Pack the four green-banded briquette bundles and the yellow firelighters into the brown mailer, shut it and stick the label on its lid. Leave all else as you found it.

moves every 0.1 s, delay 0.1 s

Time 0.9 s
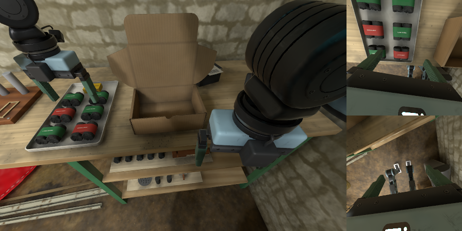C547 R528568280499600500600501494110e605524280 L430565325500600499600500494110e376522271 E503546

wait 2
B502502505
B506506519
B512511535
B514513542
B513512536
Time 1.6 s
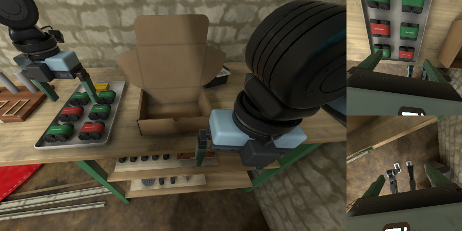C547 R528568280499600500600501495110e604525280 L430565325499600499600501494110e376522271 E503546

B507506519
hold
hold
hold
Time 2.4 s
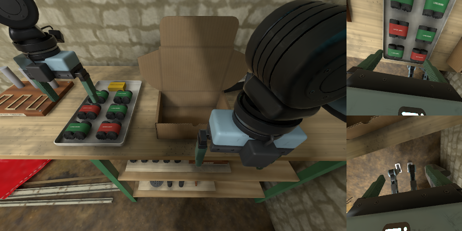C547 R528568280500600500600500494110e605524279 L430566325500600499600500494110e376522271 E503546

hold
R506498505502500500500 L507504505503499500495
R514496512504500500500 L515510511507498500481
R527493523508499500500 L527517519513498500500
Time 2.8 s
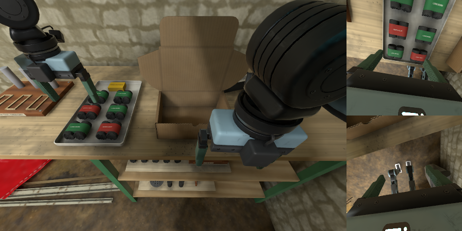C547 R529568280500600501600501494110e606524279 L431566326500600501600500495105e377522271 E503546

R537490532512499499500 L533521524517497499495
R544487538514499499500 L530518521515497499500
R547486540515499500500 L520512514510498499500
R548486541515498500500 L510506507505499499500
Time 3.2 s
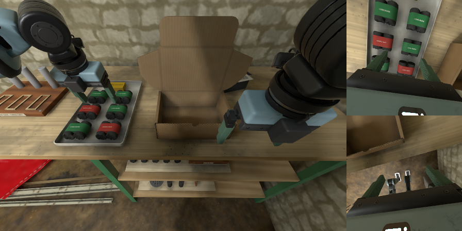C547 R546563295500598519600501496110e622527267 L444574335500597523600500499086e382524277 E503546

R548486542516498499500e529506467
R548485542516499499500 L500500500501500500500
R548484541515499499500
R545486539514499499500
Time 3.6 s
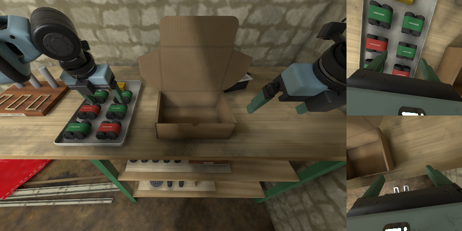C547 R565557311500592539600501498110e631529256 L446575336500597526600500500086e382524278 E503546

R540488535514499499500
R529491526510499500500
R518493517507500500500
R508497508
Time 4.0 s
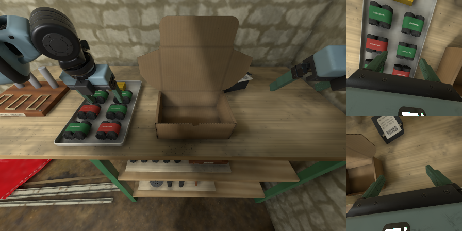C547 R582552325500584555600500500110e636533247 L446575336500597526600500500086e382524277 E503546

hold
R500500500
hold
L501501500500500500496e501497500
L502508500e503498502
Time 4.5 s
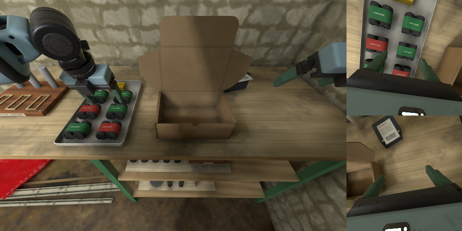C547 R584551327500582557600500499110e637534246 L446575336500597526600500500086e382524277 E503546

L504517501
L505528503500500500497
L505533505
L502529505500500500497
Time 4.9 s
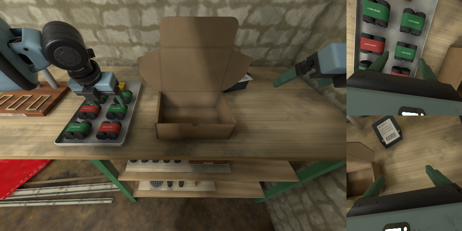C547 R584552327500582557600500499110e637534246 L447582337500597526600500500079e383526279 E503546

L500520505
L500511503500500500500
L500505501500500500497
hold
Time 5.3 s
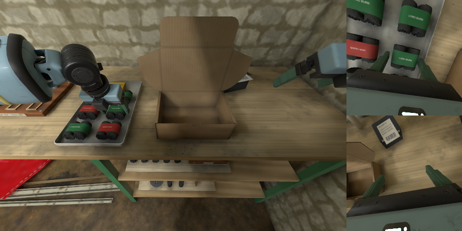C547 R584552327500582557600500499110e637534246 L448592339500597526600500500076e384531281 E503546

L500500500500500500497
hold
L500500500500500500497
hold
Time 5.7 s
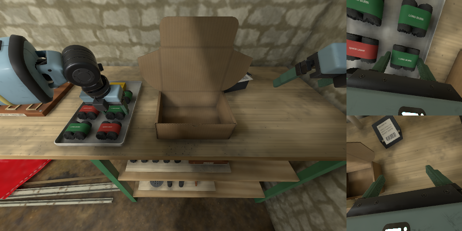C547 R584552327500582557600500499110e637534246 L448592339500597526600500500070e384531281 E503546

L500500500500500500497
hold
L500499500
L500492500
L501481500
R500500500 L503465499e503482498
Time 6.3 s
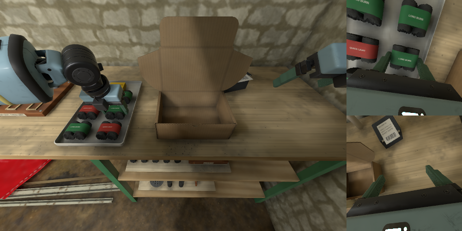C547 R584552327500582557600500499110e637534246 L448591339500597526600500500068e384530281 E503546

L508454498e507475499
L524456499
L542467501
L555480503
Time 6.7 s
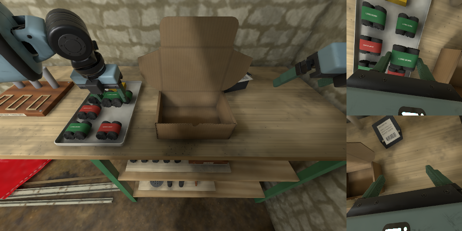C547 R584551327500582557600500499110e637534247 L453574338500597526600500500068e388522282 E503546

L560488503e548489523
L561495503500501500500e551489520
L561498503
L561501503
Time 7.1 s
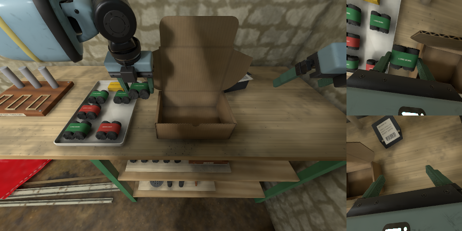C547 R584551327500582557600500499110e637534246 L477568339500597525600500500068e408516291 E503546

L562503503
L562503503e559502508
L561503503e560502503
L557503503e558504499
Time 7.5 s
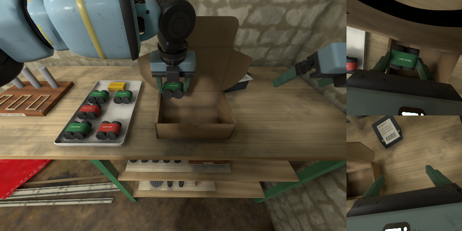C547 R584551327500582557600500499110e637534246 L504569340500597525600500499068e433517296 E503546

L553503503e555506495
L539502502
L524502501
L510501502
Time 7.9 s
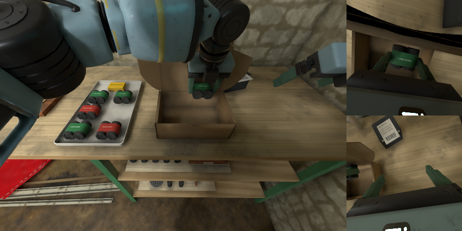C547 R584551327500582557600500499110e637534246 L526570341500597525600500499068e456519295 E503546

L503500501
hold
hold
L499510500
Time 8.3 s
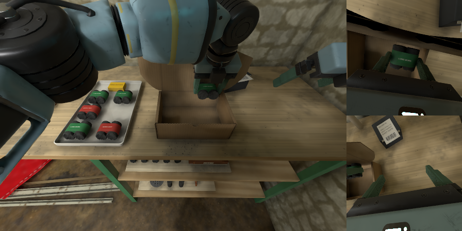C547 R584551327500582557600500499110e637534246 L529570341500597526600500499068e459520294 E503546

L498522500
L499538500
L500547500e496521505
L500541499e499517504
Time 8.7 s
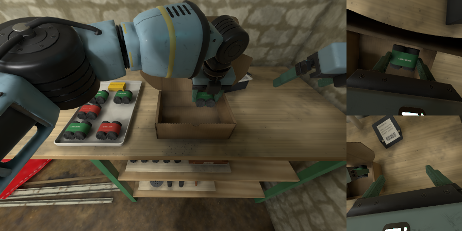C547 R584551327500582557600500499110e637534246 L529582341500597526600500499068e458525296 E503546

L500526500
L500512500
L500505500500501500509
hold
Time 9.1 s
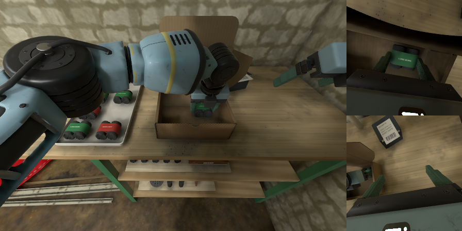C547 R584551327500582557600500499110e637534246 L529592341500597526600500499068e458530297 E503546

hold
hold
L500499500
L500492499
L500481498
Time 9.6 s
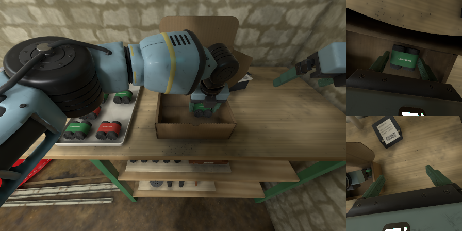C547 R584551327500582557600500499110e637534246 L529592341500597526600500498077e458530297 E503546

L500465495
L497453494e495474495
L483453494e483471497
L467462495e467476500
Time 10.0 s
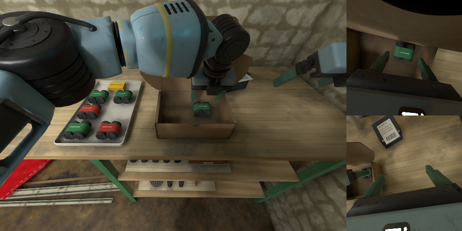C547 R584551327500582557600500500110e637534247 L528576339500596526600500498077e456523296 E503546

L452478497e451485502
L443494499499499500500e442493501
L438501500e440498499
L437502500e440501495
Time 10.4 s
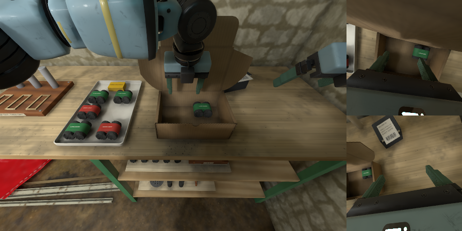C547 R584551327500582557600500500110e637534246 L503568338500597526600500499077e430516296 E503546

L438503500500500500500e443502491
L439504500e446503487
L438505500e446505483
L438506500500499501503e450507481
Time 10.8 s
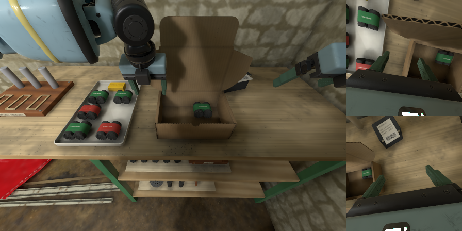C547 R584551327500582557600500500110e637534246 L479569338501597526600499499077e412516292 E503546

L440508505e454511480
L444510513500499500505e464513483
L454510527e480512491
L467510537e497509501
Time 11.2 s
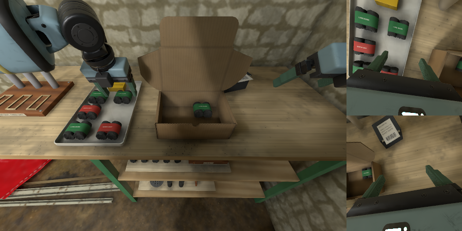C547 R584551327500582557600500500110e637534246 L454573343501596526600499500084e392521284 E503546

L482508533499500501500
L493504524
L499502512
L500500504501500500503
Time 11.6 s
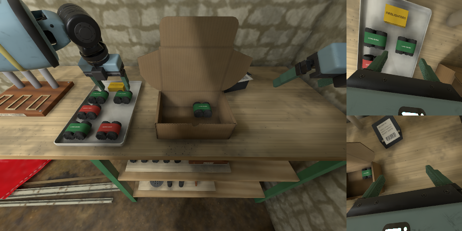C547 R584552327500582557600500499110e637534246 L447576355500597525600500500084e393524286 E503546

hold
hold
hold
hold
L501508504500500500497
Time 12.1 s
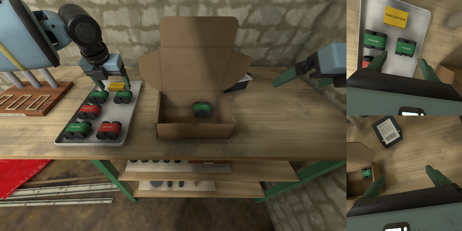C547 R584552327500582557600500499110e637534246 L447576355500597526600500500087e393525286 E503546

L502518508500501500500
L502529511500501500497
L502533512500501500500
L501529510500501500497
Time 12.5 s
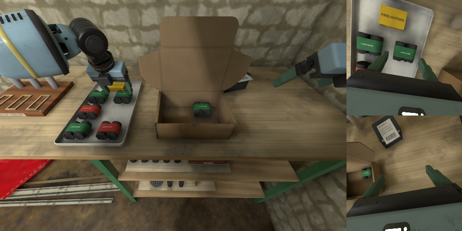C547 R584552327500582557600500499110e637534246 L448585359500597525600500499081e395528288 E503546

L500521507
L500512503500500500497e502501502
Re500498499 L500505501e502498500
L500500500501500500497
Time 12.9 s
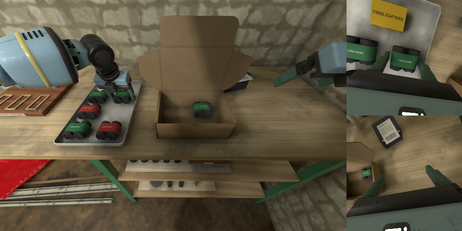C547 R584551327500582557600500499110e637533246 L448593361500597525600500498075e397532290 E503546

L500500500
L500501500500500500497
hold
L500500500500500500497
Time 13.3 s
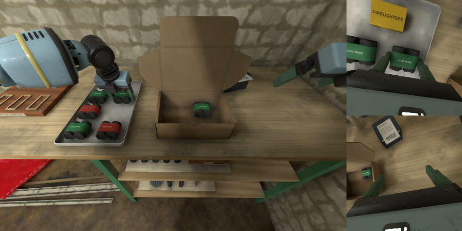C547 R584551327500582557600500500110e637533246 L448593362501597526600500498069e397532290 E503546

hold
L500499500500500500497
L500498500
L500490500
L500480498
L501463494
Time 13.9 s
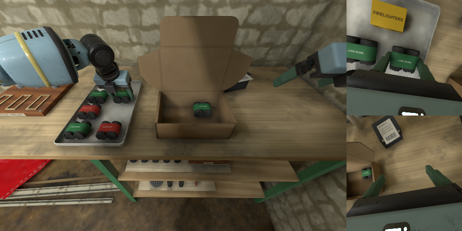C547 R584551327500582557600500499110e637533246 L448592361500597526600500498068e397532290 E503546

L501452487
L504459468e486478486
L510476451e481483483
L525485453e494487492
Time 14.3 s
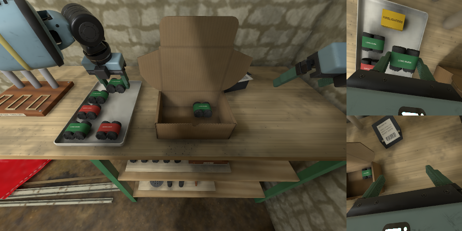C547 R584551327500582557600500500110e637533246 L449575354501597526600500498068e393524286 E503546

L543489466e515486505
L557490484499500500500
L562492499
L564496504
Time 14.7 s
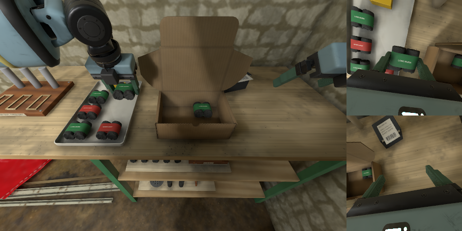C547 R584551327500582557600500499110e637533246 L465569340500596526600500498068e398518287 E503546

L564500504e556495518
L563503503e557497514
L558505503e553501510
L544505502e540502505
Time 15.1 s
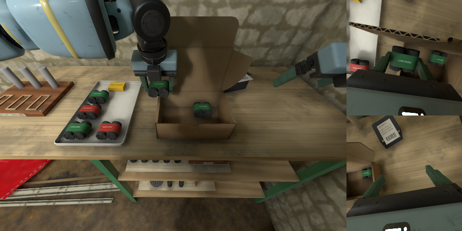C547 R584551327500582557600500499110e637533246 L493569341500597526600501499068e422516295 E503546

L527502501
L512500500
hold
hold
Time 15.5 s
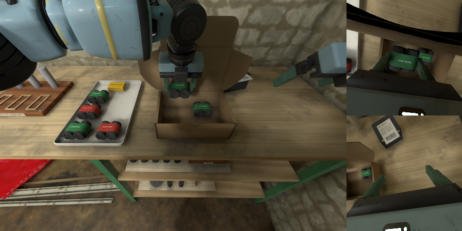C547 R584551327500582557600500499110e637533246 L506570341500597526600500499068e435517296 E503546

hold
L500511501
L500524501
L500540501
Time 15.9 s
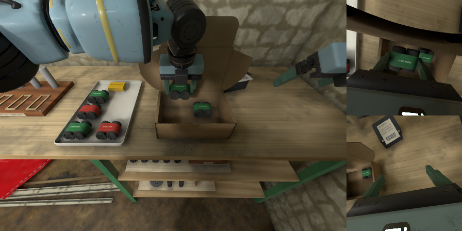C547 R584551327500582557600500499110e637533246 L506573342500597526600500499068e435518297 E503546

L500548500e499523506
L500541500e499518504
L500526500e499511502
L500513499
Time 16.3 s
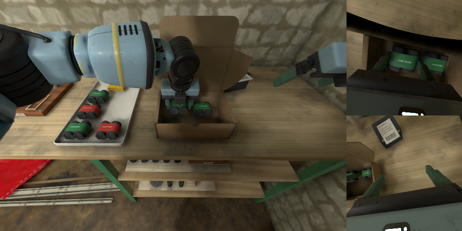C547 R584551327500582557600500499110e637533246 L506590342500597526600500499068e435526299 E503546

L500506499500500500509
L500501500
hold
hold
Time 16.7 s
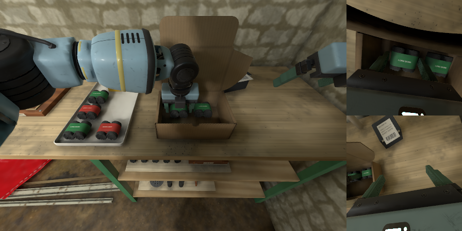C547 R584551327500582557600500499110e637533246 L506593341500597526600500499077e435528299 E503546

L500498500
L500492499
L500482498
L500467496
L497454494e495477494
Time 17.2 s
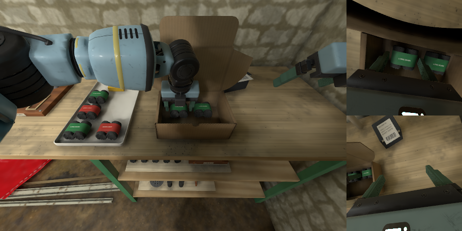C547 R584551327500582557600500499110e637533246 L506587341500597526600500498077e434524298 E503546

L485453494e485474492
L470460495e472478491
L454478497e457488490
L444495498e449498489
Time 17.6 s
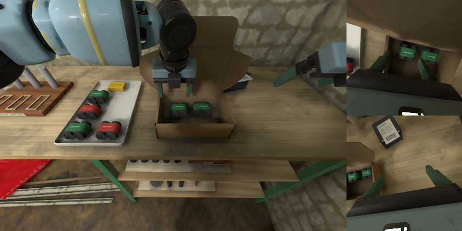C547 R584551327500582557600500500110e637533246 L500571339500597526600500499077e427517296 E503546

L440504499e447505487
L440504500500499500500e448505483
L440505500
L440506500
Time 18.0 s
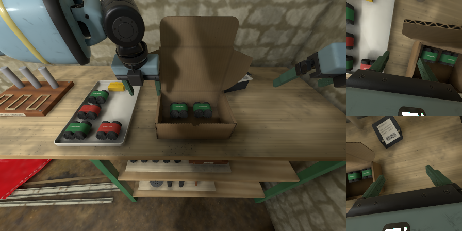C547 R584551327500582557600500500110e637533246 L475570338501597526600500499077e405517290 E503546

L440508504
L441507510500499501505e465510478
L444507518e474508482
L447506524500500500504e481510487
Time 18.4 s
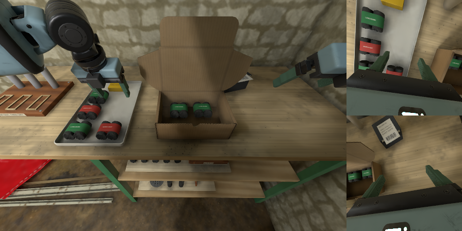C547 R584551327500582557600500500110e637533246 L449573341500597526600500500081e386522280 E503546

L451507529e488509492
L457507530
L469504524500499501500
L481503515
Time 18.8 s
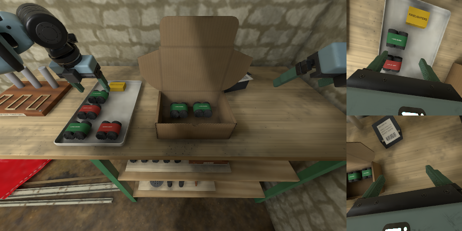C547 R584551327500582557600500499110e637533246 L428575352501597526600499499085e380526277 E503546

L492501506
L498500502
hold
hold
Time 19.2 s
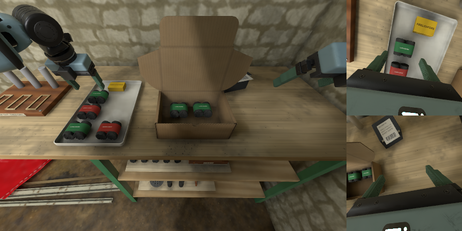C547 R584551327500582557600500499110e637533246 L423576356500597526600500500085e381527277 E503546

L500508503
L499518507500501500497
L499528510
L499532511500501500497
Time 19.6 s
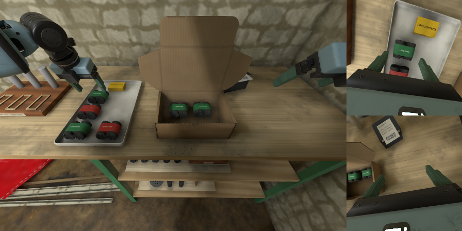C547 R584551327500582557600500499110e637533246 L423581358500597526600500499082e381529278 E503546

L500529509500501500500e505510506
L500521506500501500497e503506503
L500511503e501502501
L500505501500500500497
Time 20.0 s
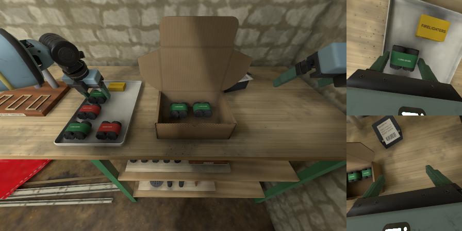C547 R584551327500582557600500499110e637533246 L423592362500597525600500498077e383533281 E503546

L500501501
L500501500500500500497
hold
L500500500500500500497
